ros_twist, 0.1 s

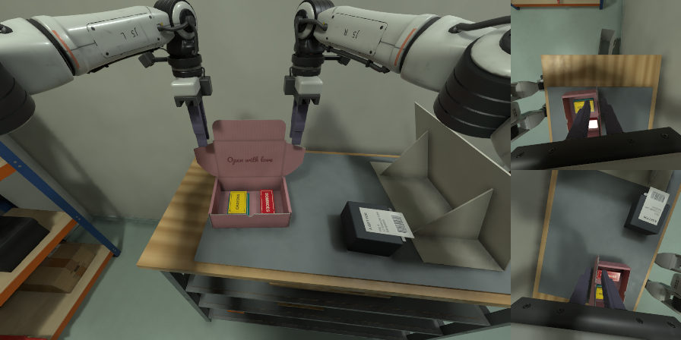R 610 -115 236, -2 0 -100, -100 -1 2, 26. L 599 145 237, -1 -1 -100, 100 5 -1, 26. Base. Head 0 42. Camera 154 -1 520, 74 0 -67, 0 -100 0

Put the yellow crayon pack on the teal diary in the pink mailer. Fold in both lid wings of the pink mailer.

right_twist: {linear: {x: 0.000, y: 0.000, z: 0.000}, angular: {x: 0.00, y: 0.00, z: 0.00}}
right_gripper: {position: 0.026}
left_twist: {linear: {x: 0.004, y: -0.004, z: 0.002}, angular: {x: 0.04, y: 0.00, z: -0.03}}
left_gripper: {position: 0.026}
cmd_vel: {linear: {x: 0.000, y: 0.000}, angular: {z: 0.00}}
head: {pan: 0.00, tilt: 0.00}
